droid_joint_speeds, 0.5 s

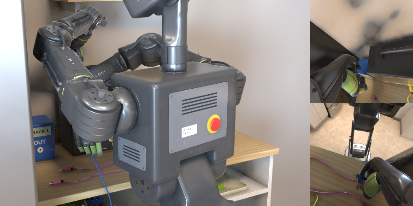R joints 105 0 -119 81 -53 81 94, 402 -17 88, 24 -41 -88, -88 28 -38, 1, tips 18 34 107, 19 54 109, 7 45 63, -10 43 56, -22 42 51. L joints 114 -6 -95 50 78 -89 78, 605 -52 317, 0 -4 -100, -93 -38 1, 11, tips 17 -28 106, 18 -66 108, 6 -44 75, -10 -40 66, -21 -39 60. Torso joints 459. Base. Camera -813 782 627, 73 -63 -25, -65 -76 0

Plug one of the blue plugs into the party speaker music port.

[0.00, 0.00, 0.00, 0.00, 0.00, 0.00, 0.00, 1.00, 0.000, 0.000, 0.000, 0.000, 0.000, 0.000, 0.000, 0.000, 0.000, 0.000, 0.000, 0.000, 0.000, 0.000, 0.000, 0.00, 0.00, 0.00, 0.00, 0.00, 0.00, 0.00, 0.88, 0.000, 0.000, 0.000, 0.000, 0.000, 0.000, 0.000, 0.000, 0.000, 0.000, 0.000, 0.000, 0.000, 0.000, 0.000, 0.000, 0.000, 0.000, 0.000]
